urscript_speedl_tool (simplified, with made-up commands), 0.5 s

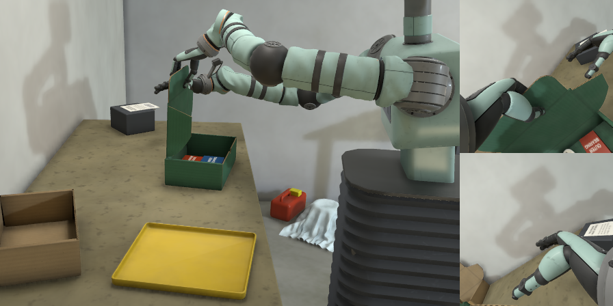R -164 352 1525, -40 14 -91, -92 0 40, 81, tips 12 -10 103, 18 87 105, 3 89 105. L -117 301 1388, -14 99 2, 98 14 -14, 0, tips 12 -35 104, 17 -44 105, 2 -45 105. Base. Camera 537, 1 34 94, 100 -4 0

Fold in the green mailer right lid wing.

right: speedl(in_tool([-0.002, -0.012, 0.000, 0.02, 0.00, 0.00]), a=5)
right: rq_move(22)
right: set_thumb([0.000, 0.019, 0.002])
right: set_index([0.000, -0.013, 0.000])
right: set_middle([0.000, -0.010, -0.002])
left: speedl(in_tool([0.000, -0.001, 0.002, 0.01, 0.00, 0.00]), a=5)
left: rq_move(255)
left: set_thumb([0.000, 0.000, 0.000])
left: set_index([0.000, 0.000, 0.000])
left: set_middle([-0.001, 0.003, -0.002])
set_base([0.000, 0.000, 0.000])
